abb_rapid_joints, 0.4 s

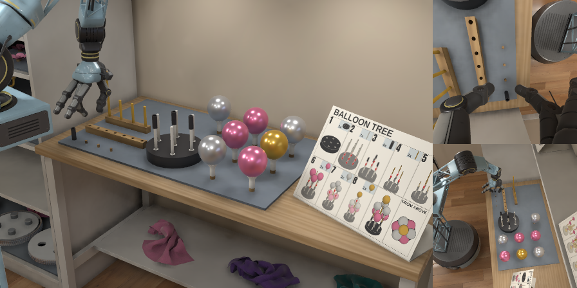R joints 2 50 38 113 -47 38 -116, 566 276 148, -8 -1 -100, -100 -5 8, 42, tips 0 -34 176, 30 125 157, 0 31 178, -30 125 157. Torso joints 610. Camera -535 -1323 910, 67 61 -43, 68 -74 0
MoveAbsJ [1.8,50.1,37.6,113.5,-46.6,37.5,-116.3], vmax, fine, tool0;
g_MoveTo 41.9;
Set_thumb [0.0,-33.8,175.8];
Set_index [30.3,124.8,156.8];
Set_middle [0.0,31.4,178.0];
Set_ring [-30.3,124.8,156.6];
Set_torso [610.2];

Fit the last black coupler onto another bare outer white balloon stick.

MoveAbsJ [-7.6,54.3,34.9,109.7,-47.5,35.4,-107.8], vmax, fine, tool0;
g_MoveTo 42.4;
Set_thumb [0.0,-33.4,176.3];
Set_index [30.3,124.8,156.7];
Set_middle [0.0,32.1,177.3];
Set_ring [-30.3,124.9,156.5];
